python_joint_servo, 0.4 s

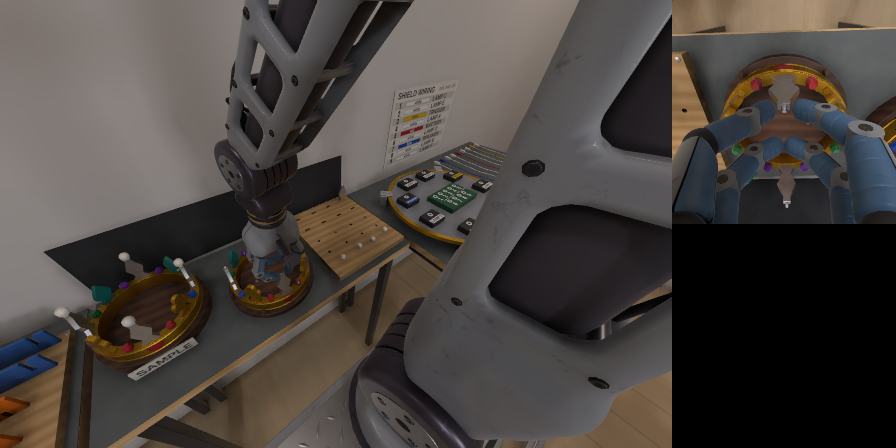R joints -11 -6 144 -4 33 -76, 618 53 112, 16 0 -99, 0 100 0, 12, tips 18 -14 146, 18 15 146, -18 7 146, -18 -8 146. Torso joints 344. Camera 301 139 487, 60 -46 -65, -61 -79 0
arm.servo_j([-0.194, -0.103, 2.510, -0.066, 0.573, -1.321])
arm.gripper.move(0.012)
arm.move_thumb(0.018, -0.014, 0.146)
arm.move_index(0.018, 0.015, 0.146)
arm.move_middle(-0.018, 0.007, 0.146)
arm.move_ring(-0.018, -0.008, 0.146)
torso.move(0.344)

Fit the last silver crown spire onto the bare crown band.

arm.servo_j([-0.002, -0.071, 2.405, -0.007, 0.642, -1.559])
arm.gripper.move(0.016)
arm.move_thumb(0.018, -0.017, 0.146)
arm.move_index(0.018, 0.017, 0.146)
arm.move_middle(-0.018, 0.016, 0.146)
arm.move_ring(-0.018, -0.015, 0.146)
